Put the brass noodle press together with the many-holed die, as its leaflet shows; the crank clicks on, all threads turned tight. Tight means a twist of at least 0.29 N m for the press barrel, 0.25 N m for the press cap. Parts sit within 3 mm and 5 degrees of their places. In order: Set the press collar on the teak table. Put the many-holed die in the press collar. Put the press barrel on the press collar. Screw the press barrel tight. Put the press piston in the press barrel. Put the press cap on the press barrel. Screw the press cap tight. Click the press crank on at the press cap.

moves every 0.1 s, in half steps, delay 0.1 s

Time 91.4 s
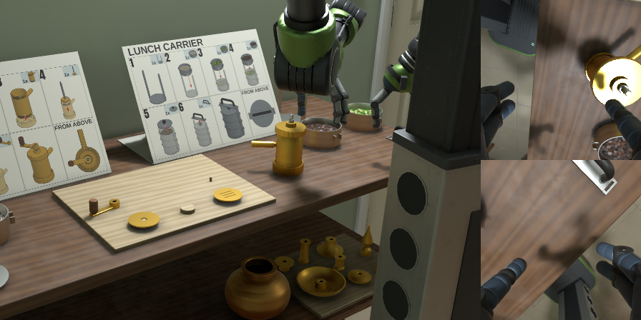C524 R604651660500600499599500487080t500451646i512548647m488548646e622585572 L551634630507599491432511572100t500559646i512442647m488441647e533581539

L447516536507416513500t500488500i500512500m500511500
L447534536507414513500t500489500i500512500m500511500
L447542533507422513500t500489500i500512500m500511500
L452544530505436511500t500488500i500512500m500511500
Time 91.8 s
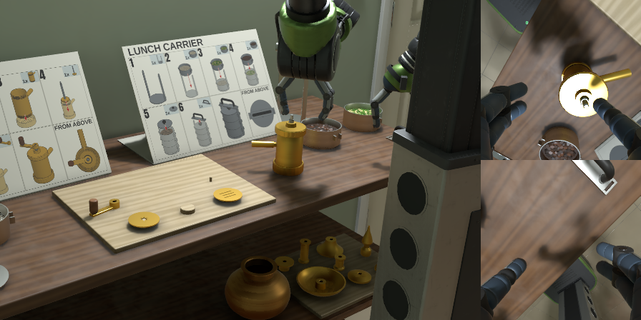C524 R604651660500600499599500487080t500451646i512548647m488548646e622585572 L542637637504600498405504531072t500544646i512456647m488455647e534577548

L462536523503456508500t500494500i500510500m500512500
L477522512502476503500t500495500i500505500m500505500
L490508503501490502500t500497500i500503500m500505500
Lt500494499i500503499m500503499
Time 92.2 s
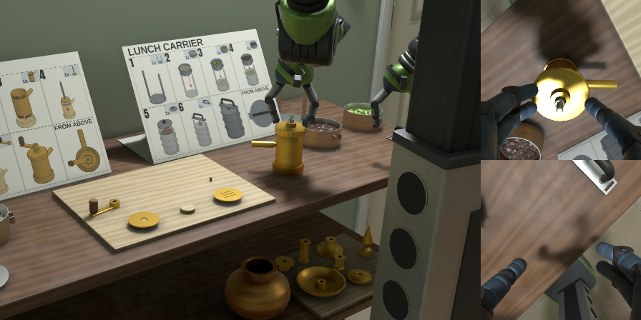C524 R604651660500600499599500487080t500451646i512548647m488548646e622585572 L536643641500600500400500507053t500536646i512466647m488465647e534573556

Lt500498500i500501500m500502500
Lm500501500
hold
L499508498
L499520498500502500500
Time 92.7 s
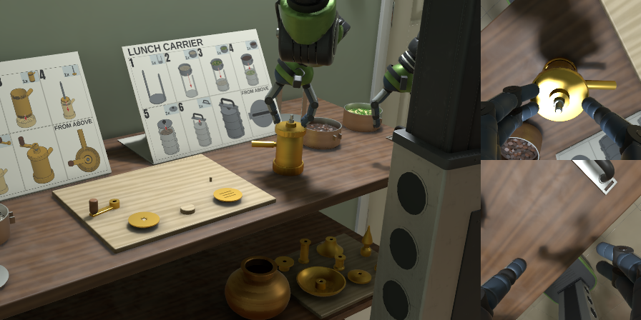C524 R604651660500600499599500487080t500451646i512548647m488548646e622585572 L536643641500600500400500506048t500533646i512467647m488468647e534573557

L499528496500512500500
L500530493500528500500
L497536490500554500500
L496538488498576501500i500500501m500498501
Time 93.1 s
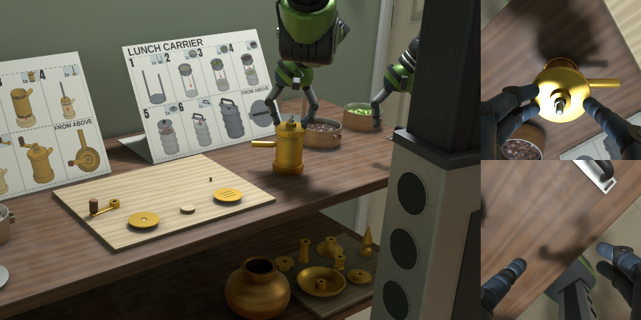C524 R605650660500600499599500487080t500451646i512548647m488548646e622585572 L536644642501600501401501512048t500534646i512468646m488469646e534573557

L495538489500590503500
L496538488500596503500t500497499m500500501
L496538488500600503500t500494499i500503501m500503501
L496538488500600503500t500491498i500506500m500505500
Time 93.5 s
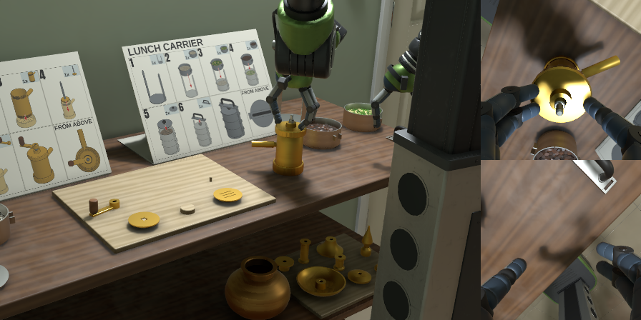C524 R605650660500600499599500487080t500451646i512548647m488548646e622585572 L537644642502600501416501555049t500535645i512467645m488470645e532577549

L492538486501602504500t500489498i500507500m500505500
L492536486501600504500t500489498i500509500m500506500
L491536487502586503500
L492536489502566503500t500489499
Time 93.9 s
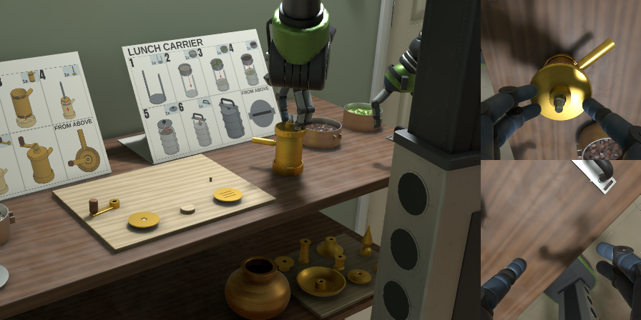C524 R605650660500600499599500487080t500451646i512548647m488548646e622585572 L537645642501600499459501591048t500533644i512466644m488471644e529580542

L491536491502542503500
hold
L493536490501510502500
Lt500492499i500508501m500504501
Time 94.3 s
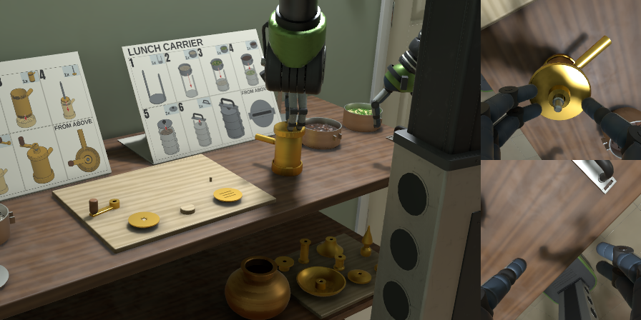C524 R605650660500600499599500487080t500451646i512548647m488548646e622585572 L537645642500600500487500599046t500532645i512466644m488472644e527581540

Lt500493499i500507501m500503501
Lt500494499
L495516489t500495499i500506501m500502501
L498474494i500506502
L486444491500500500500
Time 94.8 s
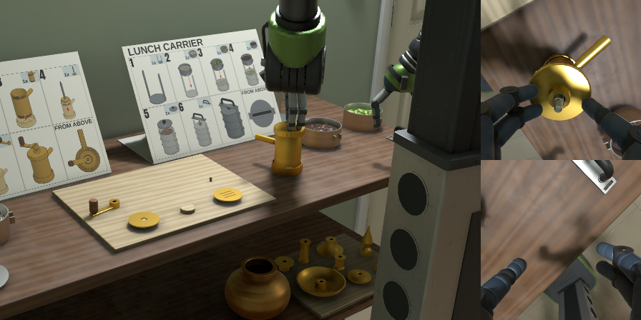C524 R605651660500600499599500487080t500451646i512548647m488548646e622585572 L537644641500600499487501599045t500533645i512468644m488473644e527581540

L458432473503494500500t500495500i500502501m500500501
L428448448503484500500t500504502i500497501m500495502
L407480429502476499500m500495501
L410500434500476500500t500504501
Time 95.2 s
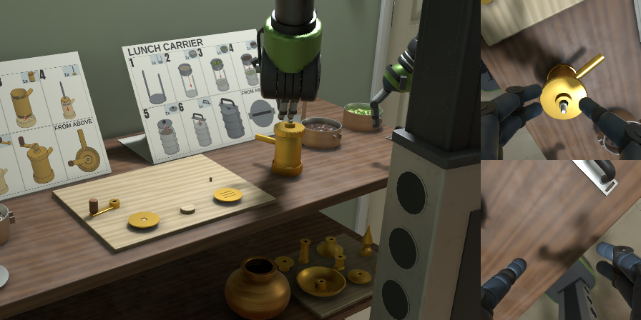C524 R604651660500600499599500487080t500451646i512548647m488548646e622586572 L529636637500600500482500598043t500530645i512470646m488471646e525583534

L441508459m500498500
L471506484498492501500
hold
L500500500
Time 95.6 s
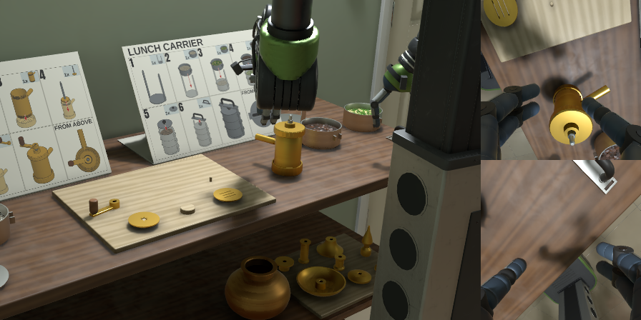C524 R604650660500600499599500487080t500451646i512548647m488548646e622585572 L520637630501600500474500596047t500533646i512468647m488468646e523585527

hold
hold
hold
L460508472500486500500
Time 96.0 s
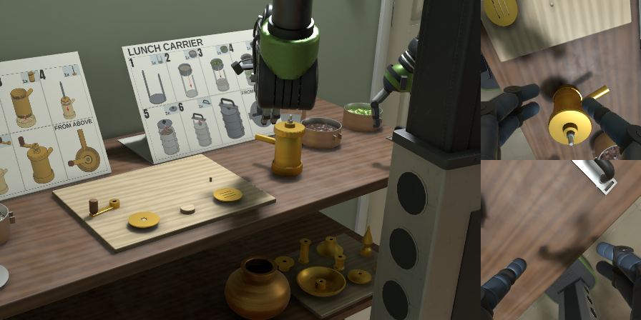C524 R604651660500600499599500487080t500451646i512548647m488548646e622585572 L520636631500600499473501596048t500533646i512468647m488468646e523585527

L422518448501474502500
L394526429501462502500
L388528423503458500500
L388528423500454500500
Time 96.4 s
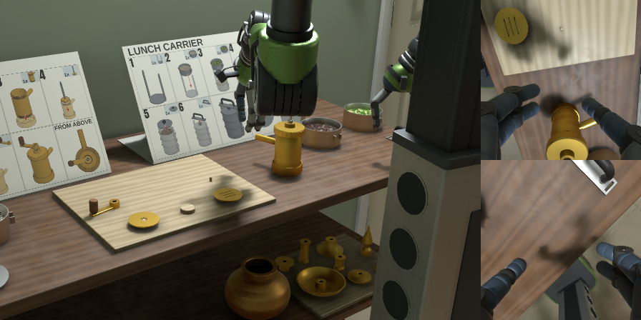C524 R604651660500600499599500487080t500451646i512548647m488548646e622585572 L508639623500600500459500591048t500533646i512468647m488468646e522586522

L389530425500452500500
L390530427498452501500
L390532427500452503500
L390532427500452503500
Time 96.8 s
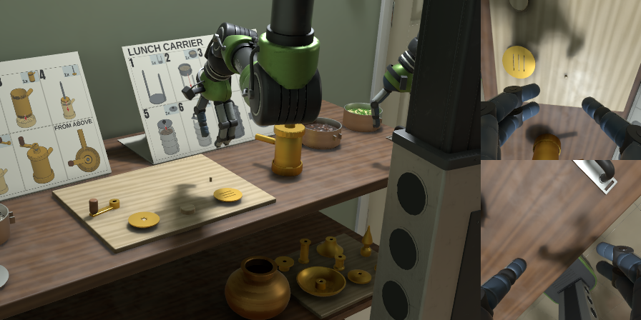C524 R604651660500600499599500487080t500451646i512548647m488548646e622585572 L486645609501600500433500574048t500533646i512468647m488468646e522586513

L389532425500452503500
L389530425500454500500
L389530425500456500500
L389532425498458501500
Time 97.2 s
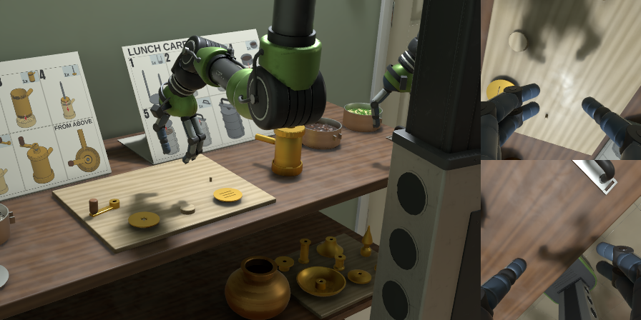C524 R604651660500600499599500487080t500451646i512548647m488548646e622585572 L470650598501600500417500556048t500533646i512468647m488468646e522586511

L390530427500460503500
L390528427500464503500
L395526430500470503500
L410522441500476503500
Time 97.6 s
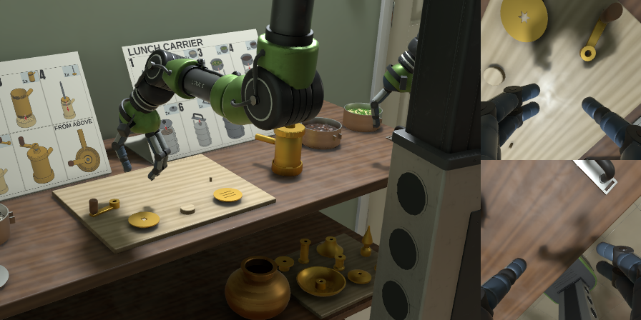C524 R604651660500600499599500487080t500451646i512548647m488548646e622585572 L451655586501600501407500536048t500533646i512468647m488468646e521586512

L432516453498484501500
L457508472
hold
hold
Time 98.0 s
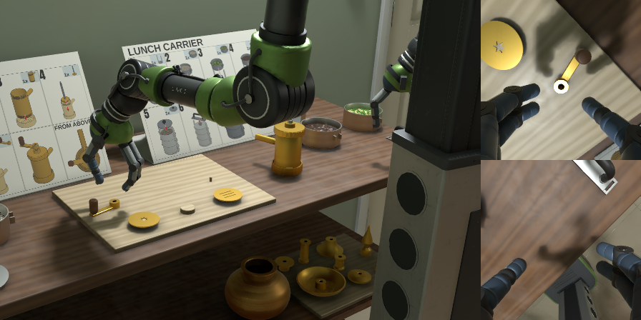C524 R604651660500600499599500487080t500451646i512548647m488548646e622585572 L440658579501600500404501527048t500533646i512468647m488468646e518586514

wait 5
L500500500
hold
hold
L502500499
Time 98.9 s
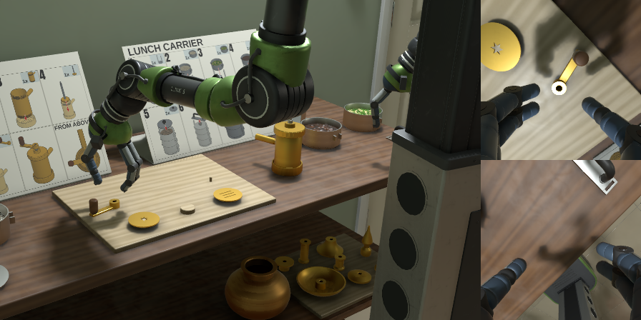C524 R604651660500600499599500487080t500451646i512548647m488548646e622585572 L440658579500600500404500527048t500533646i512468647m488468646e517586515

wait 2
L500516497501498502500t500498500i500501500m500501500
L502532499t500492498i500506499m500505499
L502546499t500496500i500504500m500503500
L502548499t500493498i500505499m500505499
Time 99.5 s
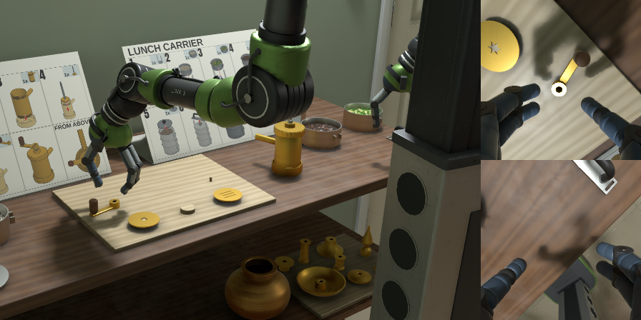C524 R604651660500600499599500487080t500451646i512548647m488548646e622585572 L440660579500600500404500526044t500530645i512470647m488470646e517586515

L502546499t500486496i500511498m500511498
L500540497t500498500i500502500m500502500
L500526497t500505502i500498501m500498501
hold
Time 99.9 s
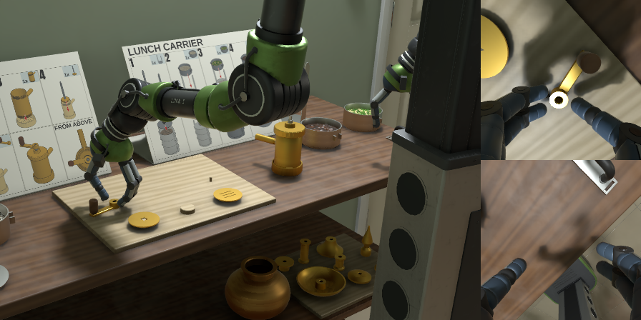C524 R604651660500600499599500487080t500451646i512548647m488548646e622585572 L440668579500600500404500526025t500520643i512478645m488478645e516586516

Lt500505501
Li500497501m500498501
Lm500498501
Lt500502500i500496501
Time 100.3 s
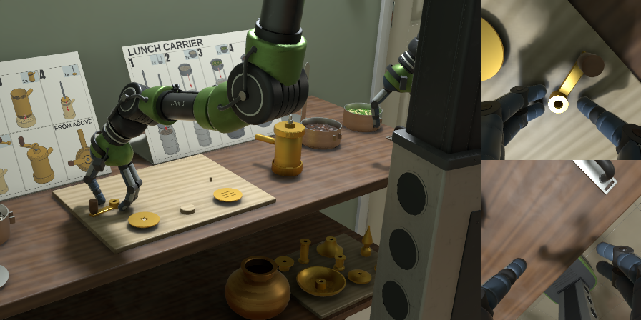C524 R604651660500600499599500487080t500451646i512548647m488548646e622585572 L440670579499600500404499526036t500528645i512475646m488474646e515586517

Lt500496500i500504500m500504500
hold
Lt500495500
Lt500495500i500504500m500504500
Li500504500m500504500
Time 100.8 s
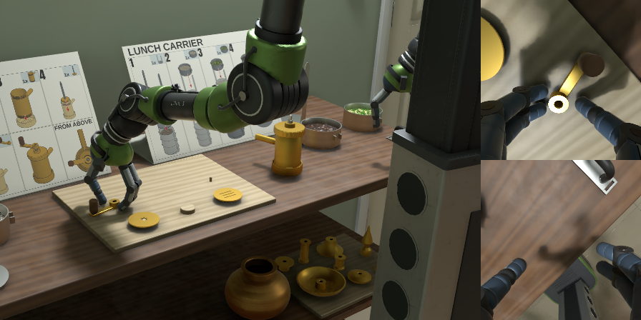C524 R604651660500600499599500487080t500451646i512548647m488548646e622585572 L440670579499600500404499526030t500524645i512478646m488477646e515586517

Lt500495500i500504500m500504500
Lt500495500i500504500m500504500
Lt500495500i500504500m500504500
Lt500495500i500504500m500504500
